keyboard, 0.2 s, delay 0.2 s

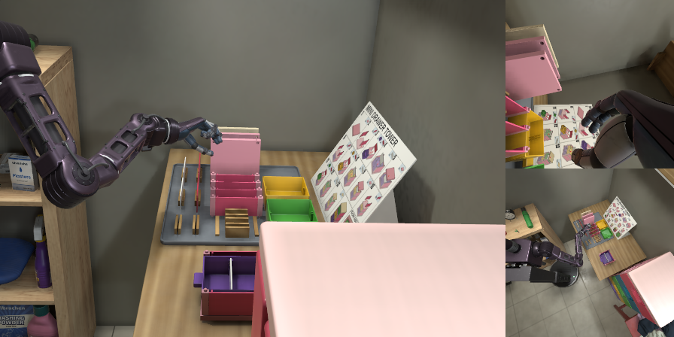R -75 545 1315, 77 63 3, 39 -51 76, 29, tips 12 19 105, 20 60 106, 5 60 105, -9 34 55, -18 33 50. Base. Camera 1525, 2 42 91, 100 -5 0

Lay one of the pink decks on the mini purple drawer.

> a12 f1 w46 k11 q6 l5
